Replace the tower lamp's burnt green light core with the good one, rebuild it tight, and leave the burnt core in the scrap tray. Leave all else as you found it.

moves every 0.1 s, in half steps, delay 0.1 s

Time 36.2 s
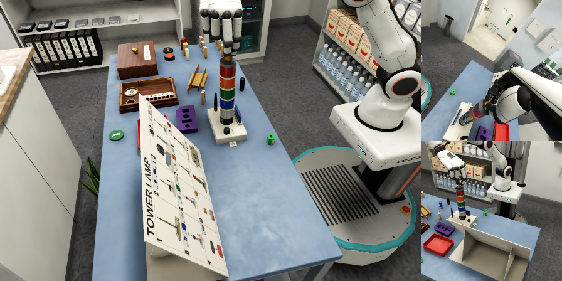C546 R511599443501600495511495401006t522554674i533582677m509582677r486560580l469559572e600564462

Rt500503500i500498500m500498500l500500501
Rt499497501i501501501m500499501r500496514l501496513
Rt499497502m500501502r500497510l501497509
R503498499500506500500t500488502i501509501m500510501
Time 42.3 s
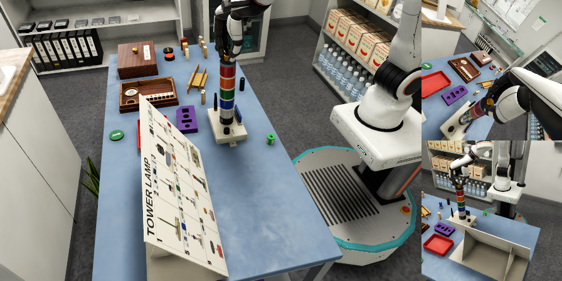C546 R512604441498600504451495587013t522550676i534586677m508585677r486560580l469559572e631547445

Rt501500500i499500500m501500500r500499500l500499501
Rt500499500i500501500m501501500
Rt500499500i500502500m500502500
Rt500499500i500502500m500502500l501500500
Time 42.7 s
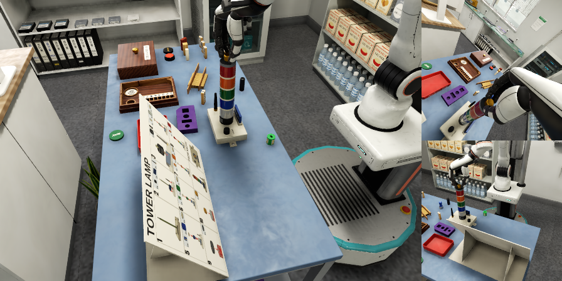C546 R512604442498600504452495587018t523548677i533588678m509586678r486559580l468559573e631547445

Rt500498500i500503500m500503500
Rt499494500i500505500m500505500r500498503l501498503
R502498501t499494500i500503500r500498509l501497505
Rt499496500i500501500m500502500r500499508l501498508
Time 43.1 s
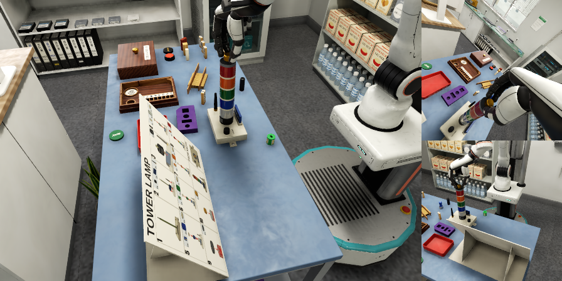C546 R512604442498600504452495587026t522544677i534592678m509591678r486557582l469557575e631547445

Ri500498500r500500505l501500505
Rr500500503l501500502
Ri500499500r500500503l500500502
Rr500500503l500500502
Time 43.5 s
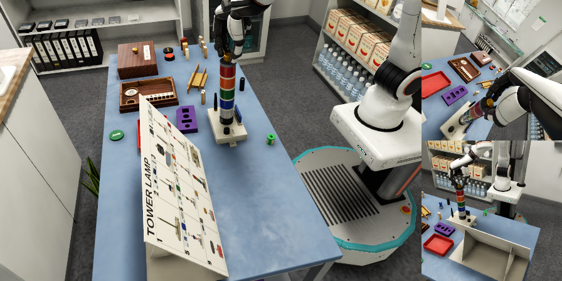C546 R512604441498600504452495587029t521541677i534591678m509592678r486557590l470556581e631547445

Rr500500503l500500503
Rl501500503
R501496503t500505500i500495500m500495500r500500502
R501492503
R503490503t500505500i500495500m500495500
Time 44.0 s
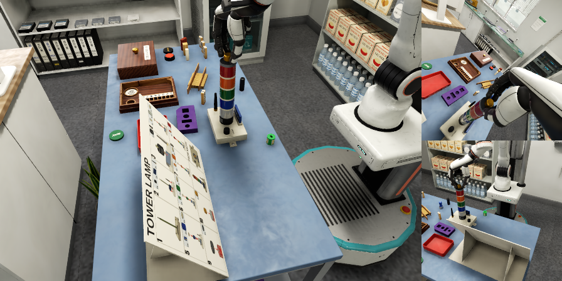C546 R512603442498600504452495587027t521542677i534590678m509591678r486557593l470556585e631547445

Rt500504500i500495500m500495500
Rt500499500i500499500m500495500
Rt500503499i500499499m500499499r500500499l500500499
Rt500508497i499497498m500499498r500501497l500500497
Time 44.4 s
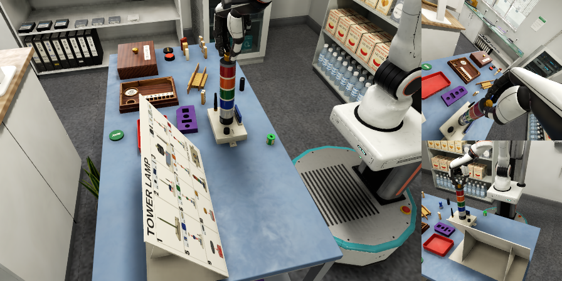C546 R512602442498600504452495587019t522545677i534586678m509585679r486557594l470556585e631547445

Rt500510497m500498498r500500496l501500496
Rt500507498m500498499r500500496l501501496
Rm500497499r500500496l501501496
R502498501500490500500t501506499r500500496l501501496
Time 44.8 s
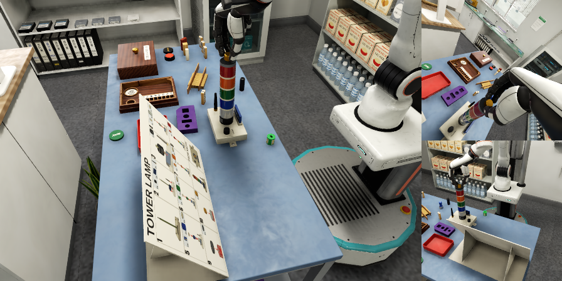C546 R512603442498600504452495587017t521547676i534586678m509586678r486557590l470556581e631547445

R502498501500474500500r500501496
R503498503500452500500t501507498i499496499r500501496l500501497
R505498504500432500500t501508498m500496499r500501496l500501497
R505498504499426502500t501509498i499495499r500501496l500501497
